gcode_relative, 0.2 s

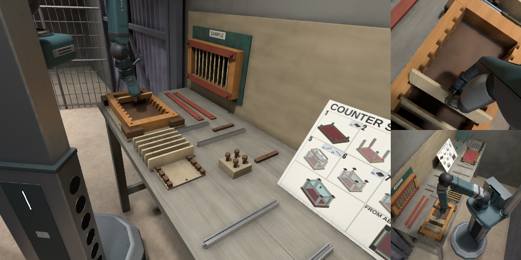R 384 -204 75, 65 20 -74, -61 -45 -66, 2, tips 15 37 124, 22 54 126, 4 55 125. Base. Camera -636 -565 482, 87 5 -49, 8 -100 3

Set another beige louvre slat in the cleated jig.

G91 G1 X1.7 Y1.3 Z-4.1 A0.0 B0.0 C0.0 S0.0
